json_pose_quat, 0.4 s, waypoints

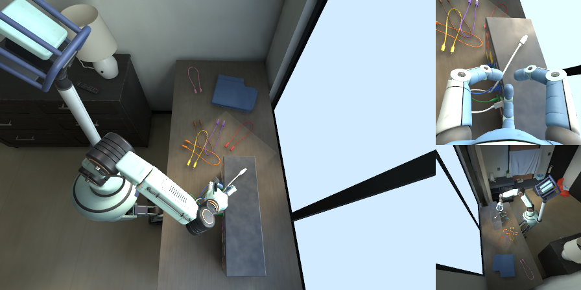R 492 -192 299, 51 52 -69, 66 -74 -7, 23, tips 0 -20 133, 17 9 132, -17 10 133. Base. Camera 369 -411 1208, 13 43 -89, 98 -20 5
{"arm": {"position": [0.492, -0.192, 0.299], "rotation": [0.172, -0.863, -0.314, -0.357], "gripper": 0.023, "thumb": [0.000, -0.020, 0.133], "index": [0.017, 0.009, 0.132], "middle": [-0.017, 0.010, 0.133]}, "base": [0.000, 0.000, 0.000]}

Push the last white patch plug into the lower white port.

{"arm": {"position": [0.561, -0.141, 0.295], "rotation": [0.018, -0.828, -0.471, -0.305], "index": [0.017, 0.009, 0.133]}}
